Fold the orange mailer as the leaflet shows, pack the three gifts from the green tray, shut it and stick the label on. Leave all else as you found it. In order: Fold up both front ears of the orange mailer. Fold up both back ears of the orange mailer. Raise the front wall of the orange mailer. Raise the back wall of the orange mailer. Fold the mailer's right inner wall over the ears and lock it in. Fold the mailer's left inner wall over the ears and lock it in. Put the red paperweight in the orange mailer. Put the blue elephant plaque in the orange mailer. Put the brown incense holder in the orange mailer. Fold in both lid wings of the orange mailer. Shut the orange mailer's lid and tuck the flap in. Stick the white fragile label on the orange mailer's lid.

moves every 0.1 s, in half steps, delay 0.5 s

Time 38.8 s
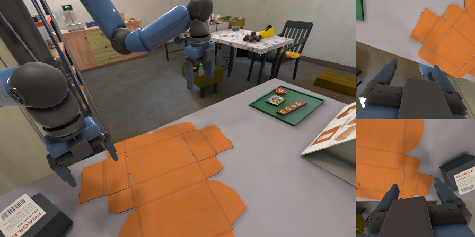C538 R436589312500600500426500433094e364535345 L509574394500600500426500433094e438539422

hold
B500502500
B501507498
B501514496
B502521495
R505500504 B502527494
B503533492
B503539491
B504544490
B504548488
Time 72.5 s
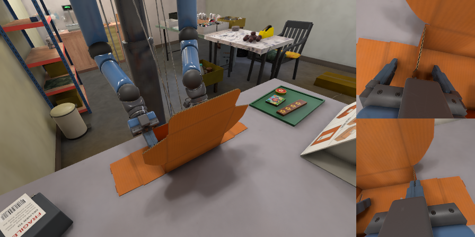C538 R468609342543557430415500448003e401552445 L518624374526586456414500448094e502553476

hold
hold
R500510500506500503490 L502518503505498501500
R499502498 L499510503509498504460
R499500498 L499508503506498503460
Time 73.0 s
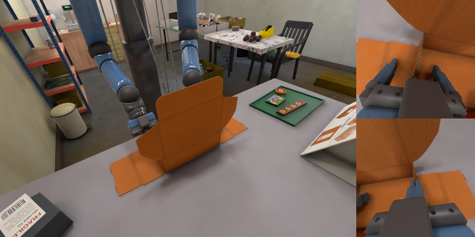C538 R467612344542559431415500448002e400552446 L518624374526586456414500448094e502553476

R499500498 L499508503502498499460
hold
L502508503500500500460
R502502499500500500500 L502508503500500500460
R502502499 L502508503499500498460
L502508503499500498460
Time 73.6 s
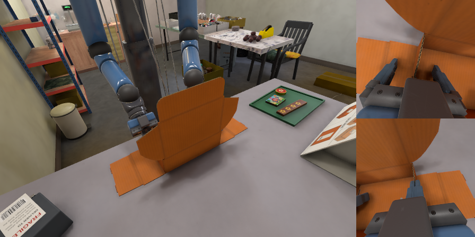C538 R467612344541562433415500448002e400552447 L517624374524588460415500448086e502553475

L502508503499500498468
hold
hold
hold
hold
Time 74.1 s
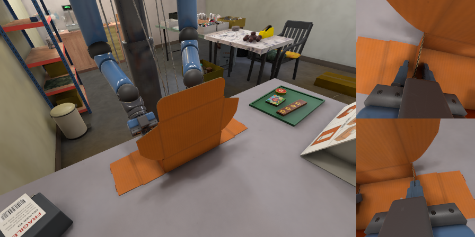C538 R467612344541562433415500448001e400552446 L517624374524588460415500448031e502552475

L500508504501500497497
hold
hold
R502502499500498500512
hold
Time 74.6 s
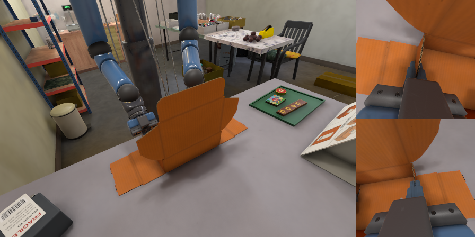C538 R467612344541562433415500448001e400552446 L517624374524588460415499448007e502552475

L499508503
hold
hold
hold
R499496498505502501500 L499510503
R499490498512502505500 L499512503
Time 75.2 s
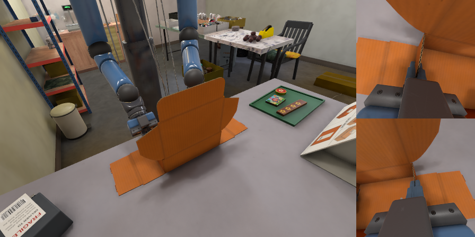C538 R467612344541562433415500447001e400552446 L518624374524588460414499448006e502552475

R501484497518500510540 L499514503
R501478495524500516540 L500516504
R501474495529500518540 L500518504
R500474496529500518540
R489478490529502518540
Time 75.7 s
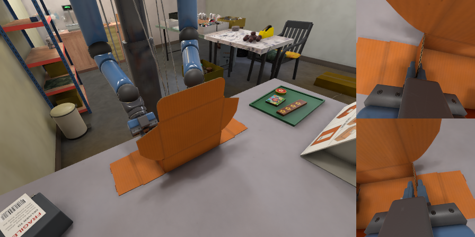C538 R467612344541564434415500448013e400552446 L518624374524588460414499448006e502552475

R472484480529502518528
R449492470525500515500
R429500458522500513500
R416506452522500513500
R414506449520500514500
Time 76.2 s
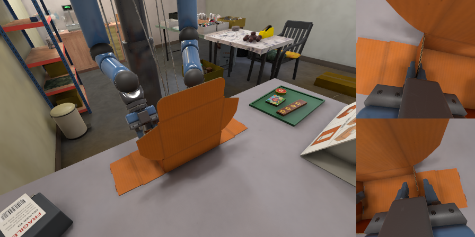C538 R467605344531581450415500448048e405553439 L517624374524588460414499448006e502552475

R415512450519500512500 L499518503501498497500
R414520453520498514500
R418530456521494516500
R421542456524492516500
R429554463521492516500
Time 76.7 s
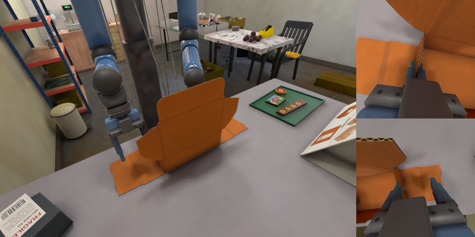C538 R452603335518594471414501448076e412553426 L517624374524588460414499449006e502552475

R442562469517492513500
R462562479512494509500
R483554491
R497542499
R502528499
